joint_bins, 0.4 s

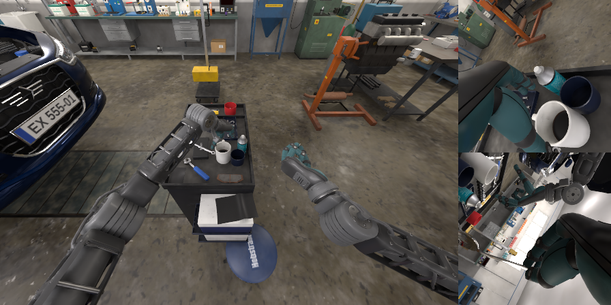R joints 40 68 -47 140 -6 -48 -13, 546 -207 1136, 94 -34 0, 34 94 0, 0, tips 15 39 124, 24 50 125, 6 52 125, -10 43 56. L joints 69 8 -50 57 50 -68 -15, 730 31 984, 13 13 -98, -68 73 1, 96, tips 15 12 123, 24 -105 124, 6 -106 125, -10 -41 66. Torso joints 326. Base. Head 0 50. Camera 237 0 1486, 64 0 -77, 0 -100 0

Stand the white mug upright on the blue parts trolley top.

128 128 128 128 128 128 128 0 128 128 128 128 128 128 128 128 128 128 128 128 120 120 126 105 125 149 117 255 128 128 128 128 128 128 128 128 128 128 128 128 128 128 128 128 128 128
